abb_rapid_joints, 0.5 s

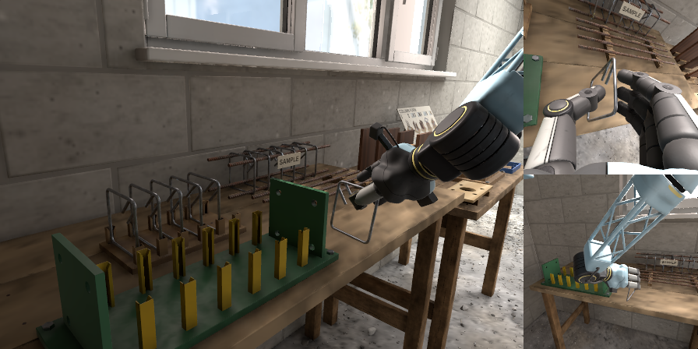R joints 94 96 20 127 -32 -75 17, 384 -364 96, 69 -50 -53, -35 -86 37, 16, tips 0 -21 176, 30 19 178, 0 18 178, -30 19 178. Torso joints 830. Camera 132 344 318, 58 -78 -25, -80 -60 2
MoveAbsJ [93.8,95.7,19.7,126.8,-32.3,-75.3,17.0], vmax, fine, tool0;
g_MoveTo 15.9;
Set_thumb [0.0,-20.8,176.0];
Set_index [30.3,18.6,178.5];
Set_middle [0.0,18.4,178.1];
Set_ring [-30.3,18.5,178.3];
Set_torso [829.8];

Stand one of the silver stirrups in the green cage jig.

MoveAbsJ [92.1,93.2,21.7,128.8,-23.9,-72.6,15.6], vmax, fine, tool0;
g_MoveTo 16.3;
Set_thumb [0.0,-20.9,176.0];
Set_index [30.3,18.5,178.6];
Set_middle [0.0,18.6,178.7];
Set_ring [-30.3,18.9,178.4];
